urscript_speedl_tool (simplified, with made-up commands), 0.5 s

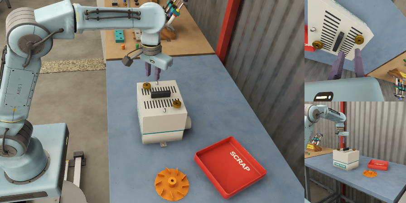R 6 491 675, -1 100 1, -79 -1 61, 26. Base. Camera 715, 2 68 73, 100 -3 0

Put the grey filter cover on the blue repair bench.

speedl(in_tool([-0.011, -0.087, 0.037, 0.01, 0.01, 1.36]), a=5)
rq_move(161)
set_base([0.000, 0.000, 0.000])
